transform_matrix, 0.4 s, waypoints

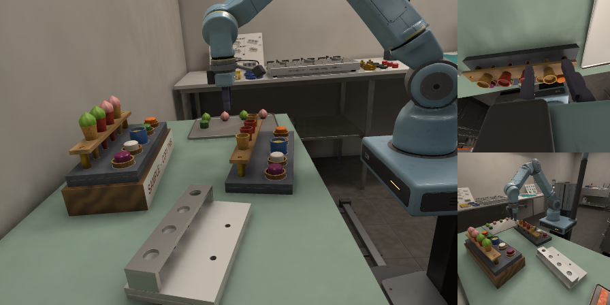R 577 -2 995, 0 1 -100, -8 -100 -1, 41. Base. Camera 529 814 1186, 6 -93 -37, -100 -4 -8
matrix: 0.997 -0.077 -0.005 0.577 -0.077 -0.997 0.006 -0.002 -0.005 -0.005 -1.000 0.995; gripper: 0.041
base: 0.000 0.000 0.000

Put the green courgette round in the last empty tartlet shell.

matrix: 1.000 -0.028 -0.004 0.635 -0.028 -1.000 0.007 -0.133 -0.004 -0.006 -1.000 0.970
